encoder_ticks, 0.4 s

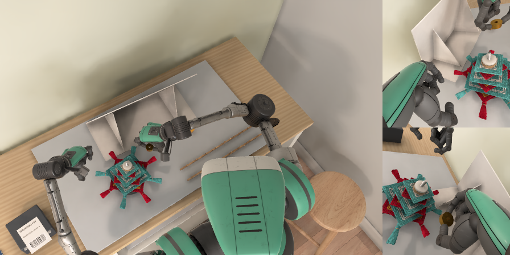R joints 102 24 -71 110 68 -83 46, 474 70 987, 0 -1 -100, 79 61 -1, 12, tips 18 27 107, 18 65 108, 6 44 63, -10 43 56, -22 41 51. L joints 64 54 -19 93 93 -97 -12, 526 284 982, -19 -17 -97, -71 70 2, 27, tips 16 -18 107, 16 -76 108, 6 -43 74, -10 -40 66, -22 -39 60. Torso joints 166. Base. Camera -45 374 2261, 35 -33 -88, -57 -82 8
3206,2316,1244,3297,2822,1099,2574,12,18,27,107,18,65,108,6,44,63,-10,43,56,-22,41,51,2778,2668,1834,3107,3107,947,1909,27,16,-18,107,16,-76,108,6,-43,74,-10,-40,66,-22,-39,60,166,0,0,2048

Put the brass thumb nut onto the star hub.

3277,2109,1223,3131,2784,1042,2697,0,18,37,102,20,53,102,6,45,63,-10,43,56,-21,40,52,2773,2668,1833,3107,3106,951,1907,27,17,-17,107,16,-76,108,6,-43,74,-10,-39,66,-21,-39,60,168,0,0,2048
